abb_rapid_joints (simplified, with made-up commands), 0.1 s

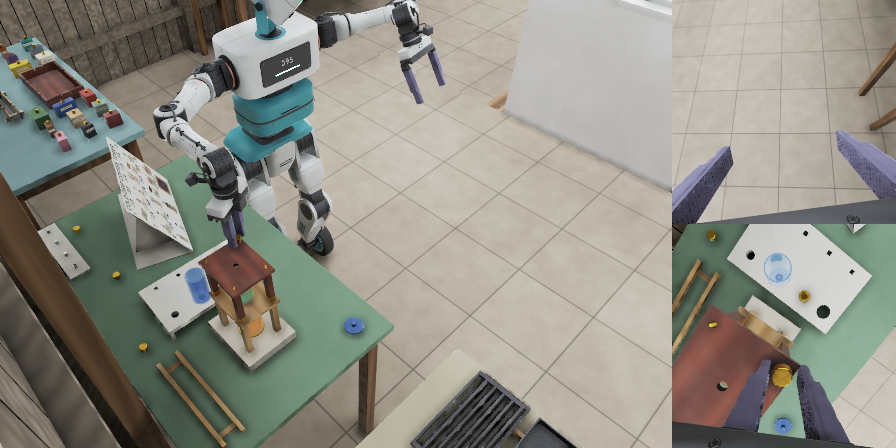R joints 106 51 -99 51 96 -99 150, 547 -496 1058, 0 0 -100, -48 88 0, 33. L joints 103 68 -76 118 80 -95 57, 490 331 1131, 49 9 -87, 17 -98 0, 128. Torso joints 389. Base. Camera 1487 -919 2112, -54 44 -72, 66 75 -3
T_ROB_R: MoveAbsJ [106.0,51.4,-99.0,50.8,95.6,-99.2,150.4], v10, fine, tool0;
T_ROB_R: g_MoveTo 33.2;
T_ROB_L: MoveAbsJ [102.5,68.1,-76.3,117.7,80.1,-94.7,57.4], v10, fine, tool0;
T_ROB_L: g_MoveTo 128.0;
Set_torso [389.1];
Set_base [0.0,0.0,0.0];

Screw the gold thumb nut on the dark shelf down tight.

T_ROB_R: MoveAbsJ [106.0,51.4,-98.9,50.7,95.5,-99.3,148.1], v10, fine, tool0;
T_ROB_R: g_MoveTo 0.2;
Set_base [0.1,0.0,0.0];
